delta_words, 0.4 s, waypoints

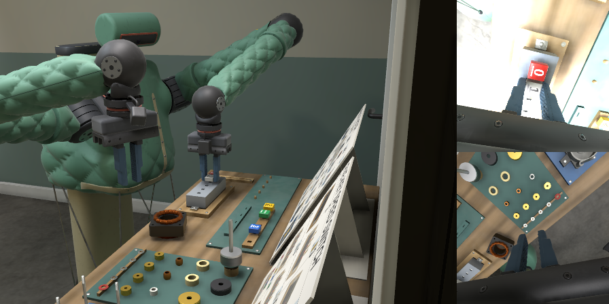R -190 293 828, 0 100 0, -76 0 -65, 18. L -56 433 1218, 0 100 1, 95 0 -32, 24. Camera 491, 0 29 96, 100 1 0

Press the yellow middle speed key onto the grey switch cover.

R right 0 tipaway 0 L up 3 tipaway 0 open 10
